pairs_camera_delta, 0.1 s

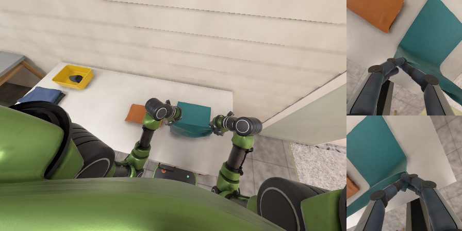R 242 82 676, 3 36 93, 78 58 -25, 0, tips 0 -3 146, 12 2 147, -12 12 147. L 5 35 691, 3 37 93, 96 -28 8, 0, tips 0 3 145, 12 -9 148, -12 -18 145. Base. Camera 1658, 0 -48 -88

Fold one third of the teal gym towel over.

R: position x=-5 y=+32 z=+9 rotation rx=-3.0 ry=-0.5 rz=+0.2 thumb thumb_x=+0 thumb_y=+9 thumb_z=-4 index index_x=+0 index_y=-8 index_z=-4 middle middle_x=+0 middle_y=-8 middle_z=-3 | L: position x=-5 y=+33 z=+10 rotation rx=-3.0 ry=-0.9 rz=+0.5 thumb thumb_x=+0 thumb_y=-8 thumb_z=-4 index index_x=+0 index_y=+11 index_z=-4 middle middle_x=+0 middle_y=+0 middle_z=+0 | base forward=+0 left=+0 turn_left=+0.0
